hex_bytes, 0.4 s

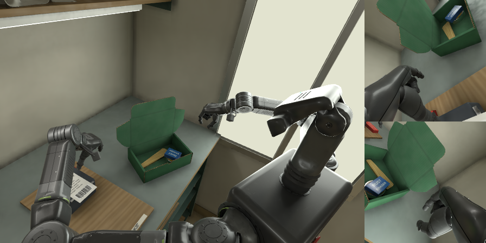R 196 603 843, -11 98 17, -90 -17 41, 14, tips 15 26 124, 15 67 126, 6 44 74, -10 40 66, -22 39 60. L -265 653 603, -20 98 9, -41 0 -91, 67, tips 15 9 124, 15 -102 125, 6 -43 74, -10 -40 66, -21 -39 60. Base. Camera 1621, 8 58 81, 99 -14 0

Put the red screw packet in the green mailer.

7FF804803800800800D9F8008008008008008008008008008008008008008008004C69EE9CD8057617F54D9800800800800800800800800800800800800800800800800800800
